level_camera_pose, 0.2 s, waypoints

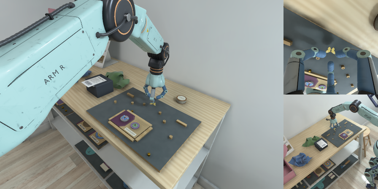R 76 443 645, 0 100 -1, 72 0 -70, 28, tips 0 -22 132, 19 11 132, -19 11 132. Base. Camera 483, 2 54 84, 100 -3 0
R519611411500600499572500430028t500500500i500500500m500500500 B500500500

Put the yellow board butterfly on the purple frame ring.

R519614412500600500568500426028t500499500m501500500
